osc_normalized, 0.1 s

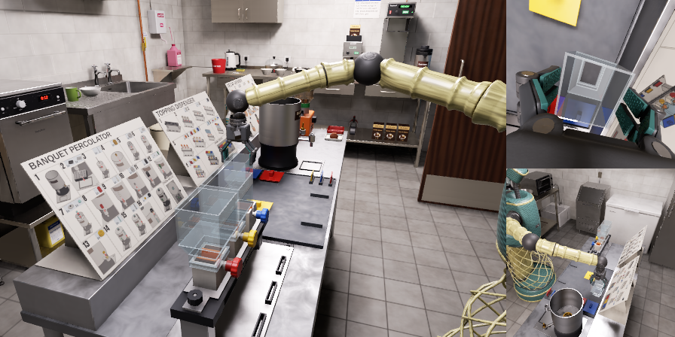R 958 -393 132, 0 0 -100, 100 -8 0, 100. Base. Camera 642 829 614, 19 -91 -38, -98 -21 0

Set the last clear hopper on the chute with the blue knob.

[0.000, 0.004, 0.002, -0.010, -0.004, 0.000, -0.35, 0.000, 0.000, 0.000]
